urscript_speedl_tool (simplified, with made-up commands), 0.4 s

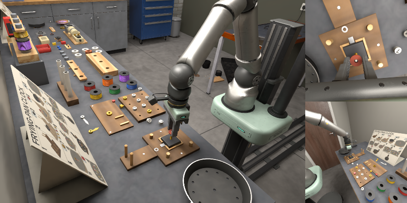R 105 527 578, -1 100 0, -31 0 95, 27. Camera 600, 3 57 82, 100 -6 0

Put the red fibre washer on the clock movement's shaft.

speedl(in_tool([0.001, -0.002, 0.069, 0.00, 0.00, 0.00]), a=5)
rq_move(215)
